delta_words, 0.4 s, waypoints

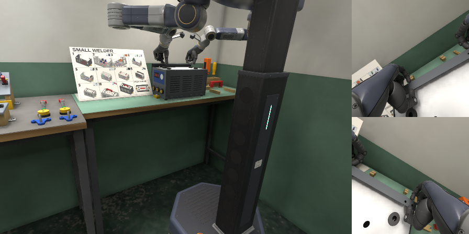R 98 99 1336, -15 99 -2, -51 -6 86, 8, tips 17 31 106, 18 63 108, 6 45 63, -11 42 56, -22 42 51. L -70 99 1237, 9 99 12, 51 6 -86, 9, tips 18 -30 107, 19 -63 108, 7 -45 62, -10 -43 56, -22 -42 51. Base. Camera 1104, 2 34 94, 100 -5 0

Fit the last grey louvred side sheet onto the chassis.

R down 1 near 1 tipaway 0 close 8t502512494i503485490m500500500r500500500l501500501 L right 0 tipaway 0 close 9t503486494i501514492m500500500r500500500l501501500
